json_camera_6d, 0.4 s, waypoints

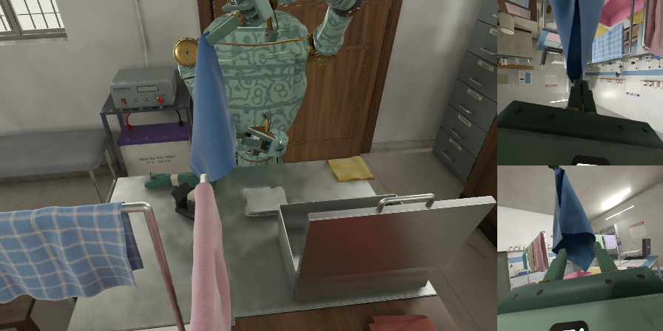R -31 -78 946, -57 -2 -82, -75 -39 53, 51. L -74 -257 688, -73 66 -19, 50 33 -80, 2. Base. Camera 769, -3 -81 -59
{"right": {"position": [-0.031, -0.078, 0.946], "rotation": [0.330, -0.922, -0.202, -0.755, -0.387, 0.530], "gripper": 0.051}, "left": {"position": [-0.074, -0.257, 0.688], "rotation": [0.466, 0.676, 0.571, 0.502, 0.329, -0.800], "gripper": 0.002}, "base": [0.000, 0.000, 0.000]}

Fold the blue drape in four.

{"right": {"position": [-0.030, -0.085, 0.934], "rotation": [0.505, -0.842, -0.188, -0.576, -0.491, 0.653], "gripper": 0.051}, "left": {"position": [-0.080, -0.269, 0.688], "rotation": [0.466, 0.676, 0.571, 0.502, 0.329, -0.800], "gripper": 0.003}, "base": [0.000, 0.000, 0.000]}
